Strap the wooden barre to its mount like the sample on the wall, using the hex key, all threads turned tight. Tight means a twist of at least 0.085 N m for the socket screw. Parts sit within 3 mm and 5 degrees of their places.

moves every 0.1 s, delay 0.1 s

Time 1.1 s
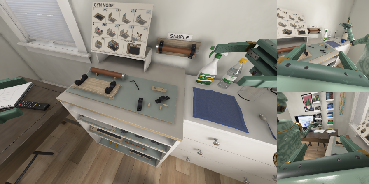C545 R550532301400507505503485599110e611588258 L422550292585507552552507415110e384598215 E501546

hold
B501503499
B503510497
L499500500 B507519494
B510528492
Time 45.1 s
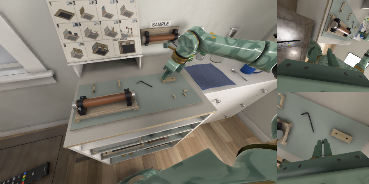C549 R533593352475596515564505577009e606542306 L396570276559578520573438527030e364547195 E480549

R457491469493515495500e463492525
R457491468493515495500e458491524
R458491468493515495500e456493521
R458491468493515495500
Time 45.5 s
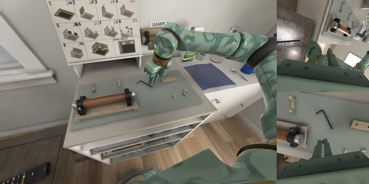C549 R512588337487599509581506558009e590539317 L396570276559578520574438527030e364547195 E480549

R458491468493515495500
R460492470494514496500
R465495474495513496500
R476504481495511496500
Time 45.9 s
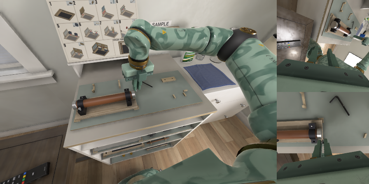C549 R493585323495600501593504538009e568537324 L396570276559578520573438527030e364547195 E480549

R486512488496509497500
R495515495498506498500
R500513498499504498500
R501507499
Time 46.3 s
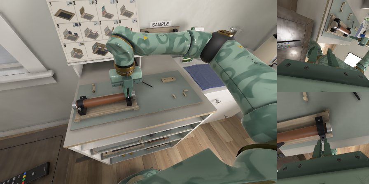C549 R486589317501600496597501524009e558539325 L396570276559578520573438527030e364547195 E480549

hold
hold
R501500500
R501502500502500500500
R501504499503500500500
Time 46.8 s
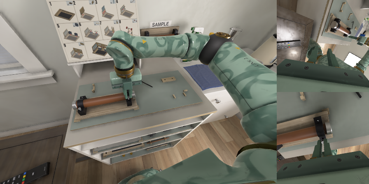C549 R486591317501600495597500522009e558540325 L396570276559578520573438527030e364547195 E480549

R500504499503500499500
R500504499503500499500
R500504499
R501504499
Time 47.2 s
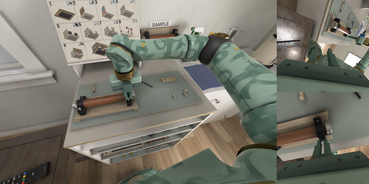C549 R486593317502600500597498522009e557541325 L396570276559578520573438527030e364547195 E480549

R501504500
R500504500
R500503500
R500500500
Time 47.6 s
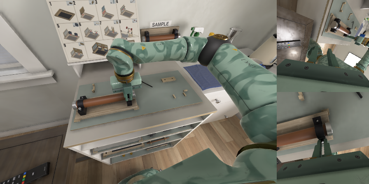C549 R486595317503600500598497522008e557542325 L396570276559578520573438527030e364547196 E480549

hold
hold
hold
hold
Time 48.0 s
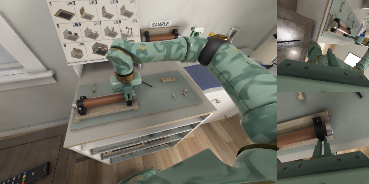C549 R486595317502600500597498522008e557542325 L396570276559578520573438527030e364547196 E480549

hold
R500500499500500500510
hold
hold
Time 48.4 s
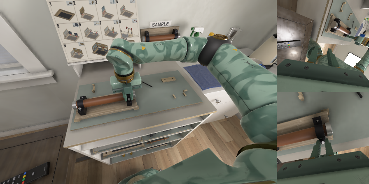C549 R486595317502600500597498522018e557542325 L396570276559578520573438527030e364547195 E480549

hold
R500498500
R501490500
R502479501501499500500
R508479510502495502500
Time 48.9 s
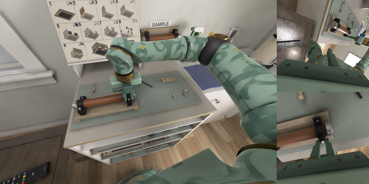C549 R486593317502600500597498522018e557541325 L396570276559578520573438527030e364547195 E480549

R517486522504489503500
R523496530505486504500
R525505532505484505500
R525510532506484505500
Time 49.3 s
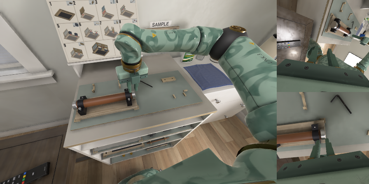C549 R492587326498600505593500536018e566536324 L396570276559578520573438527030e364547195 E480549

R524511532506484505500
R525511532506484505500
R525511532506484504500
R523510530506485504500
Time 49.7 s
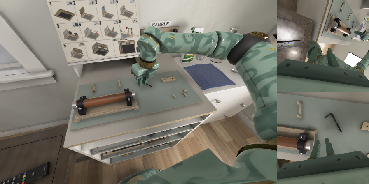C549 R502591338489599511583503555018e581539321 L396570276559578520573438527030e364547195 E480549

R521509528506486504503
R516510521505488504500
R511512513504490503500
R505513506504493502500
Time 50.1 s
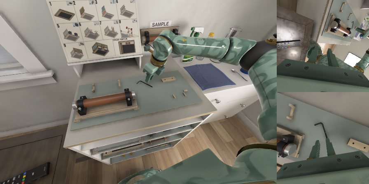C549 R512597352479597516567502574021e591542316 L396570276559578520573438527030e364547195 E480549

R501511502503495501500
R499506500
R500502499
hold
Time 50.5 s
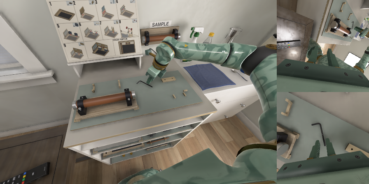C549 R513601354476595518561500580021e593545315 L396570276559578520573438527030e364547195 E480549

hold
R501506500
R501513500
R501514500
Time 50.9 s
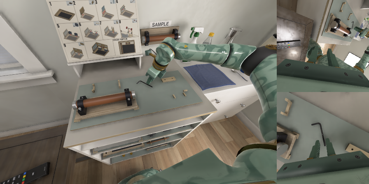C549 R513602354476595518561500579021e593546315 L396570276559578520573438527030e364547196 E480549

R501512500
R501510499
R500507499
hold
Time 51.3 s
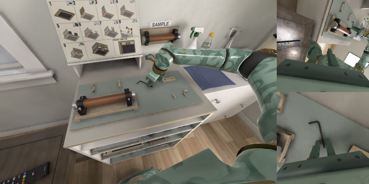C549 R513608354476596518561500579021e593548315 L396570276559578520573438527030e364547195 E480549

hold
R500501500500500500479
hold
R499501499500500500500
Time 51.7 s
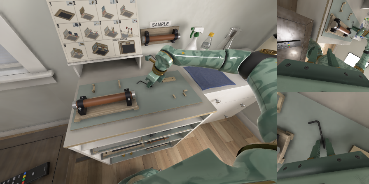C549 R514609354476595518561500579005e593548315 L396570276559578520573438527030e364547196 E480549

hold
R500501499
hold
hold
R499490498
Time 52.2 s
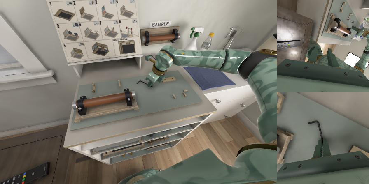C549 R514609354477595519561500579004e593548315 L396570276559578520573438527030e364547196 E480549

R497479496500498501500
R490474490500494504500
R483476481501489506500
R480479477501486508500
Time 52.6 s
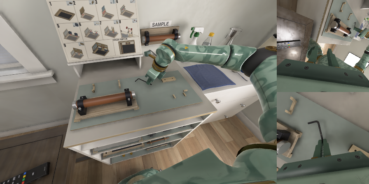C549 R510601351472594517556502583004e593546315 L396570276559578520573438527030e364547196 E480549

R478482475501485509500 L502500500
R477484475501485509500 L511500504501500498500
R478484474501485509500 L521500509501500497500
R478484474501485509500 L532500514502500495500
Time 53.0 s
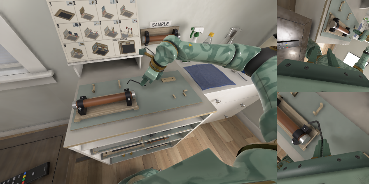C549 R501593340457590511535505594004e594546314 L399570277561577520572436527030e364547196 E480549

R478484474501485509500 L542500517503500493497
R478484474500485509500 L547500519503500493500
R479484474500485508500 L548500520503500492500
R478484474501485509500 L548500520503500492500
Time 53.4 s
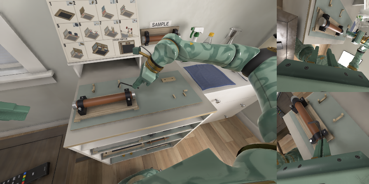C549 R491586328445583501512507599004e593547315 L417570285567570522566429524027e364554205 E480549

R478484474501485509500e492500504 L548500520503500492500
R479484473501485509500 L548500520504499492500
R480484474501485509500 L547500519504499492500
R482486477501487508500 L544500517503500493500
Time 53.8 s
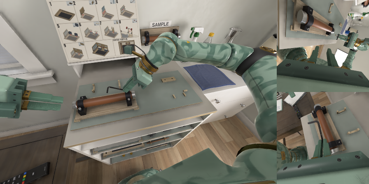C549 R482580317436576488488505599004e589547317 L438571294575561526557421521027e368565218 E480549

R484490480501488507500 L540500516502500494500
R489497486501490507500 L532500513502500494500
R495505492501493506500 L526499510502500495500
R498508497501495505500 L519500508502500497500
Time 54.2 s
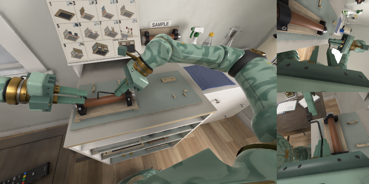C549 R476577309431569478471501596004e585550318 L454571300580553527550415519027e374572230 E480549

R500507499501497503500 L512500505
R500504500 L506500502500499499500
hold
R500500499500500500500
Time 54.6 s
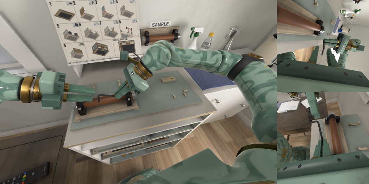C549 R475579309429567476467499594004e586553318 L458571302581551528548414518027e377575234 E480549

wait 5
L500500499
hold
hold
L506502502501500500500
L513504505
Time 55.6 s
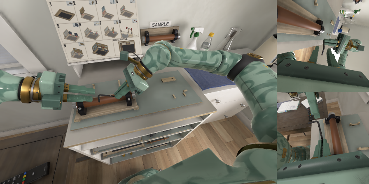C549 R475580309429567476467499594004e586553318 L458571302581551528547414518027e377575233 E480549

L517507506
L517509506
L516509505
L514508504
